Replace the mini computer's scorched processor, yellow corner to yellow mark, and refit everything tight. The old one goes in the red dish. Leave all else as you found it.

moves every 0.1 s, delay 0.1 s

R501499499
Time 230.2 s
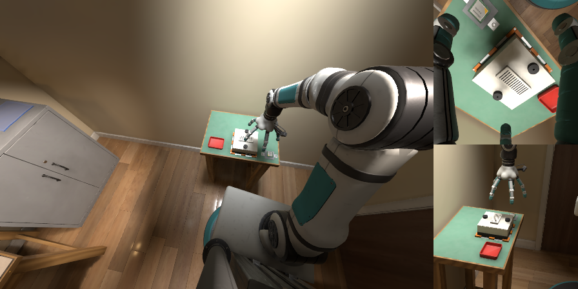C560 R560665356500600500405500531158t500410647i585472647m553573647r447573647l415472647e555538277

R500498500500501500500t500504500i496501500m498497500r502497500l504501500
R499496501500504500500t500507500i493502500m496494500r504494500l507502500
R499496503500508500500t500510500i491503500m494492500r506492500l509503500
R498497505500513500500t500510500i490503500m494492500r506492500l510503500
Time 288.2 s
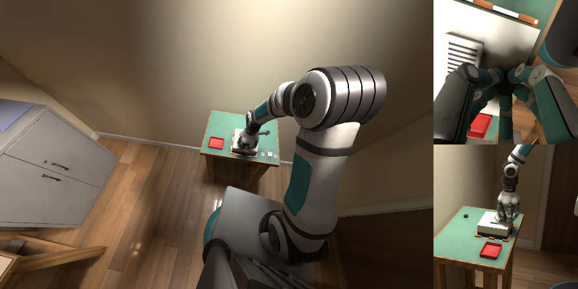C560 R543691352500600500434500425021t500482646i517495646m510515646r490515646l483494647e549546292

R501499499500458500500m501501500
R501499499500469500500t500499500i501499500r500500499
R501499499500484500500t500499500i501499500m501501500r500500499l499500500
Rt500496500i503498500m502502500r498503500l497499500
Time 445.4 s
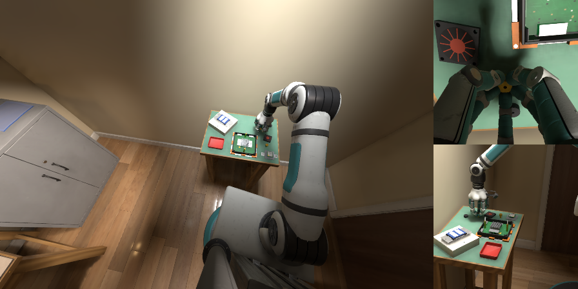C560 R574702393499600500463500593013t500485646i514495646m508511646r491511646l486495646e564574316

R500503499
R500503499i489503494m493492494r507492495l512503493
R501503499
hold
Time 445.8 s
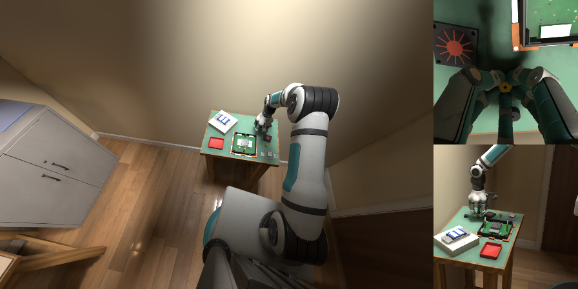C560 R574704393499600500463500593013t500485646i514495646m508511646r491511646l486495646e564575317

hold
Rt500506497i491502495m494493496r506494496l509502495
Rt500502499i497501499m498498499r502498499l503501499
Rt500499500i501500500m500501500r499500500l499500500
Rr499500500
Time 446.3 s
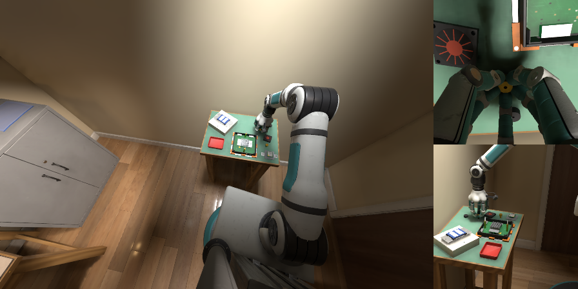C560 R574704393499600500463500593013t500485646i514496646m509511647r492511647l486495646e564575317

Rt500499500m500501500r499501500
Rt500499500i501499500m501501500l499500500
Rt500497500i503499500m502502500r498503500l497499500
Rt500494500i506498500m505506500r496506500l493498500
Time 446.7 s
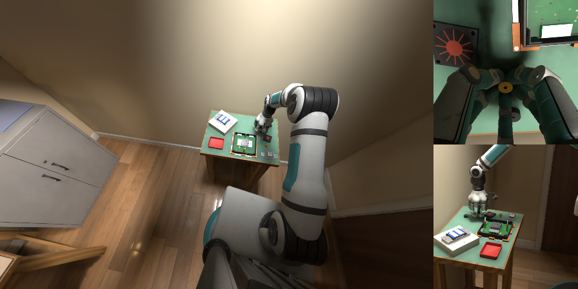C560 R574705393499600500463500593017t500483646i516495646m510513647r490512647l485495646e564575317

Rt500495500m504505500l494498500
Rt500497500m502504500r498504500
hold
R500494499m500501500
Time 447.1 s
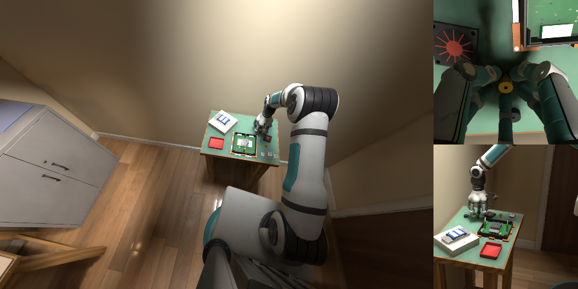C560 R574705393499600500463500593029t500477646i521493646m513517647r487518647l479493646e564575317

R500489499
R501485499
R501486498
R501491498
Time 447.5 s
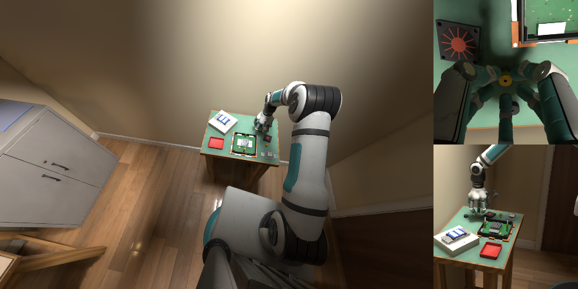C560 R574700393499600500463500593029t500477646i521493646m513518647r487518647l478493647e564573315

R500496499
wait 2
Ri501500501
Rt500490504i513496504m506508503r494508503l487496504
Rt500469507i537488507m518525506r481526506l460487506
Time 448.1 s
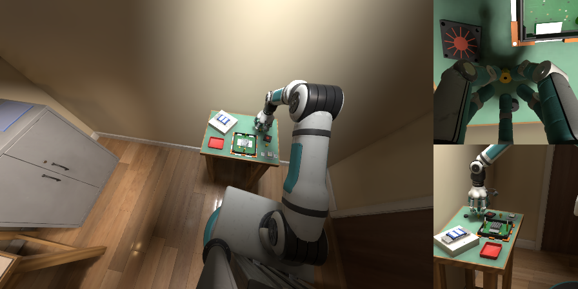C560 R574699393499600500463500593030t500477647i522493647m513518647r487518647l478493647e564572315

Rt500451504i571477495m531543503r470541503l426476494
Rt500445497i570477486m532545498r469543498l426476483
Rt500462494i556482477m524533494r476533494l450484480
Rt500479494m513518494l477493485
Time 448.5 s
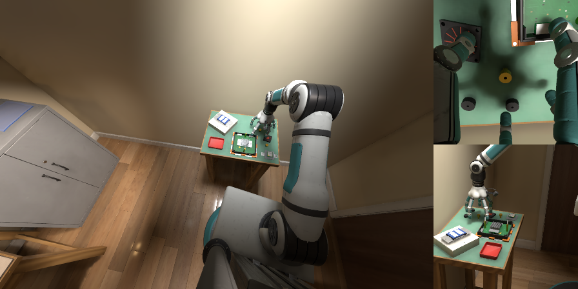C560 R574699393499600500463500593120t500431652i582474649m540555652r461554652l415472648e564572315

Ri515495489l492497493
Rl494498495
Ri503499497
Rt500506500m499499500r500500499l492498493
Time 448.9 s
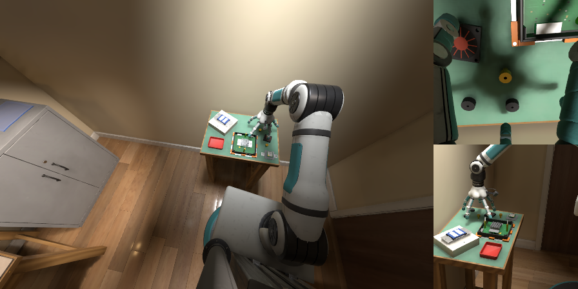C560 R574699393499600500463500593158t500410646i612464630m552573647r448572647l394466636e564572315

R501495498500499499500t500511500m497496500r503497499l494498494
R500491498500497499500t500513500m495493500r505494500
R498487497501493500500t500510500m494492500r506492500
R496486495501488501500t500507500m494491500r506491500
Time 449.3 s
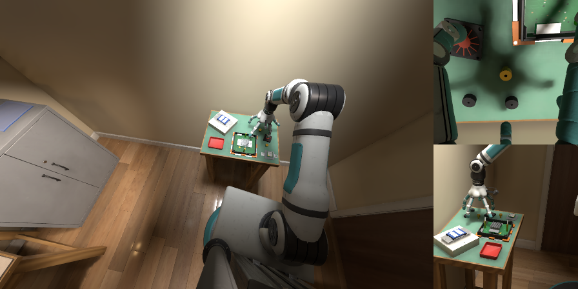C560 R574697393500600500460500591147t500422647i610465632m548567647r451567647l391465633e563571314

R494485493500482501500t500505500m494491500r506491500
R492486491500476501500t500504500m494491500r506491500
R490488490500473501500t500504500m494491500r506491500
R488489488500471500500t500505500m493491500r507491500
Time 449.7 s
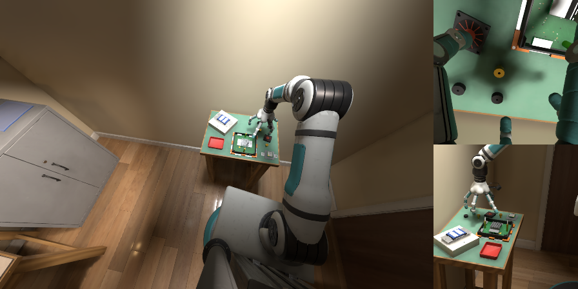C560 R571691390499600500435499576125t500429647i610465632m541556647r459557647l391465633e562566311

R487490488501471500500t500507500m493491500r507491500
R487492487501471501500t500508500m493491500r507491500
R487493486501470501500t500508500m493491500r507490500
R487494486501470501500t500508500m493491500r507490500
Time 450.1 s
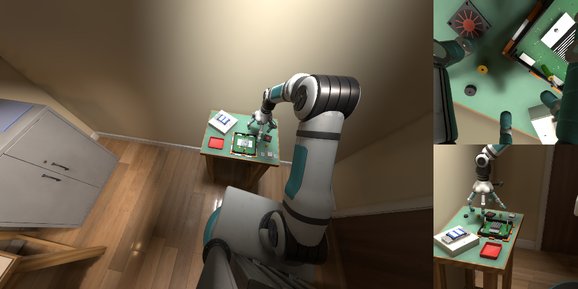C560 R565688385498600501409498541102t500437647i610465632m533546647r467546647l391465633e560560307

R487495487501471501500t500508500m493490500r507490500
R487495487501471501500t500508500m493490500r507490500
R486496486501470500500t500509500m493491500r506491500
R486496486501470500500t500510500m497495500r503496500
